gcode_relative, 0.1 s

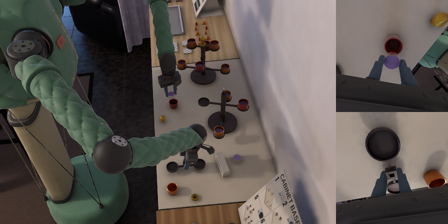R 662 -378 40, -26 0 -97, 1 -100 0, 24. L 626 61 78, 0 0 -100, -97 -26 0, 36. Base. Camera 634 -1354 1397, -2 70 -72, 100 -6 -8

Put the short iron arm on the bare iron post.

T1 G91 G1 X7.0 Y8.8 Z15.8 A0.1 B-0.1 C2.5 S1.3
T2 G91 G1 X0.0 Y0.0 Z0.0 A0.0 B0.0 C0.0 S0.0
